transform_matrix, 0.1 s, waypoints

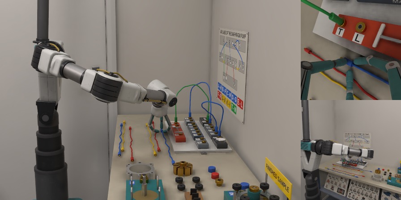R 557 -32 14, 12 58 -81, -17 -79 -59, 20, tips 0 -17 199, 14 5 199, -15 6 199. Base. Camera 350 -1933 583, 8 97 -21, 100 -8 0
matrix: 0.978 -0.170 0.124 0.557 -0.210 -0.790 0.576 -0.032 0.000 -0.589 -0.808 0.014; gripper: 0.020; thumb: 0.000 -0.017 0.199; index: 0.014 0.005 0.199; middle: -0.015 0.006 0.199
base: 0.000 0.000 0.000

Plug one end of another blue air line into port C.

matrix: 0.978 -0.171 0.122 0.557 -0.210 -0.792 0.573 -0.032 -0.002 -0.586 -0.810 0.009; gripper: 0.024; thumb: 0.000 -0.017 0.200; index: 0.016 0.012 0.200; middle: -0.014 0.012 0.200
base: 0.000 0.001 0.000
